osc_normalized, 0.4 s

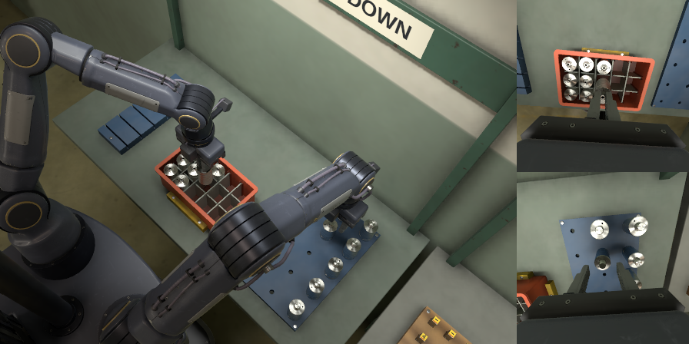R 546 -294 110, 0 0 -100, 0 -100 0, 50. L 417 8 162, 0 0 -100, 0 -100 0, 8. Base. Camera 79 -458 1138, 37 32 -87, 69 -72 3

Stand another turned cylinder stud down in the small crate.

[0.001, 0.004, -0.247, 0.000, 0.000, 0.000, 0.09, -0.004, 0.004, -0.189, 0.000, 0.000, 0.000, 1.00, 0.000, 0.000, 0.000]
